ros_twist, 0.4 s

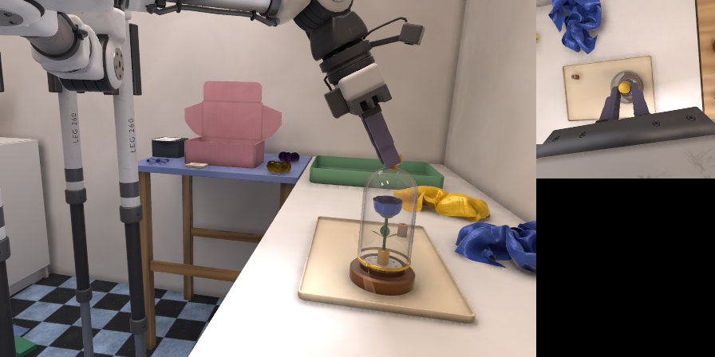R 799 98 190, 41 23 -88, 50 -87 0, 20. Camera 954 -413 263, -56 80 -21, 82 58 3

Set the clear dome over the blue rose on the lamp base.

twist: {linear: {x: 0.000, y: -0.001, z: -0.006}, angular: {x: 0.00, y: 0.00, z: 0.00}}
gripper: {position: 0.000}
